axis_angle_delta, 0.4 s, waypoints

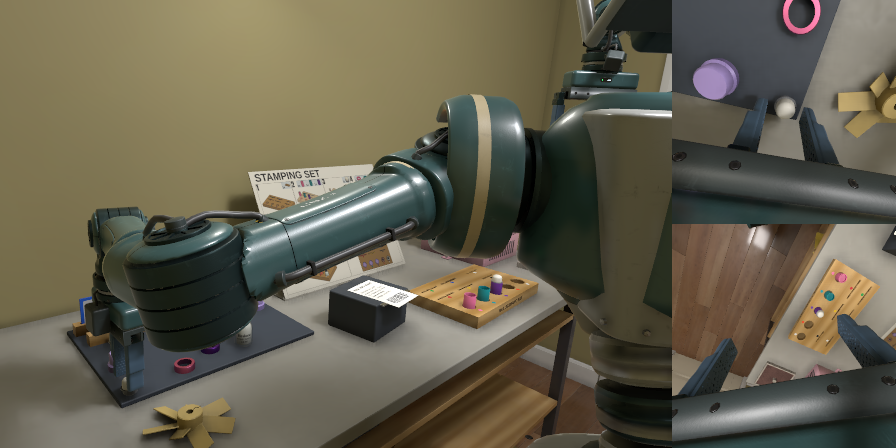R 411 -69 379, 0 0 -100, 0 100 0, 110. L 73 644 38, 0 1 -100, -64 -77 -1, 36. Base. Camera -482 317 414, 97 8 -24, 9 -99 5

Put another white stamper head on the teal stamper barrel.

right position: 0.0 0.0 0.0
left position: 0.0 0.0 -0.8; rotation: -0.10 0.11 0.99 0.5; gripper: 1.7
base: 0.0 0.0 0.0
